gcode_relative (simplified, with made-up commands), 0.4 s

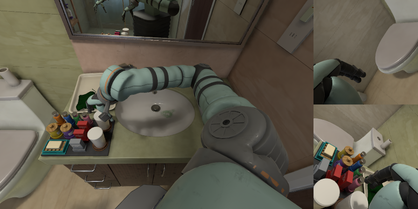R 429 -152 193, 0 0 -100, 94 34 0, 79, tips 12 -7 104, 18 85 106, 3 86 106. L 399 328 138, 0 0 -100, -87 -50 0, 81, tips 13 10 103, 18 -89 104, 3 -90 105. Base. Head -46 45. Camera 97 -59 600, 42 -51 -75, -72 -69 7

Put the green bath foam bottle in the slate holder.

M2
